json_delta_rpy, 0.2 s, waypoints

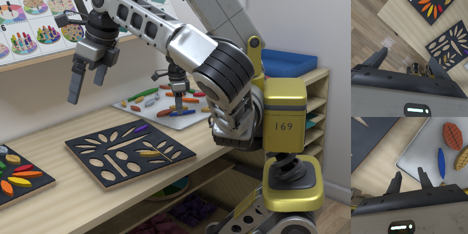R 322 -335 76, 1 1 -100, 34 -94 0, 43. L 365 319 386, 40 -2 -91, -5 -100 0, 110. Base. Camera -46 1120 668, 24 -89 -38, -97 -23 -7

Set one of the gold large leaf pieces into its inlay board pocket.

{"right": {"position": {"x": -21.4, "y": -47.8, "z": 0.0}, "rotation": {"roll": -0.6, "pitch": 0.4, "yaw": 1.5}}, "left": {"position": {"x": 0.1, "y": 0.1, "z": -0.1}, "rotation": {"roll": 0.1, "pitch": 0.0, "yaw": 0.0}}}
